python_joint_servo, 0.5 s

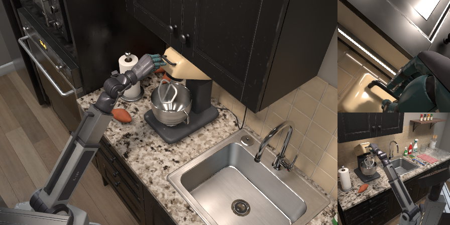R joints 38 137 121 -11 -38 8, 545 -408 1334, 62 -62 -47, 33 -34 88, 17, tips 15 32 122, 21 65 123, 4 63 123, -12 63 119, -27 71 108. Torso joints 393. Camera -648 -612 2321, 68 9 -73, 14 -99 0
arm.servo_j([0.668, 2.384, 0.121, -0.199, -0.665, 0.145])
arm.gripper.move(0.017)
arm.move_thumb(0.015, 0.032, 0.122)
arm.move_index(0.021, 0.065, 0.123)
arm.move_middle(0.004, 0.063, 0.123)
arm.move_ring(-0.012, 0.063, 0.119)
arm.move_little(-0.027, 0.071, 0.108)
torso.move(0.393)

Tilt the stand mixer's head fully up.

arm.servo_j([0.673, 2.272, 0.083, -0.222, -0.557, 0.178])
arm.gripper.move(0.003)
arm.move_thumb(0.015, 0.039, 0.122)
arm.move_index(0.021, 0.058, 0.122)
arm.move_middle(0.004, 0.053, 0.123)
arm.move_ring(-0.012, 0.053, 0.119)
arm.move_little(-0.027, 0.076, 0.108)
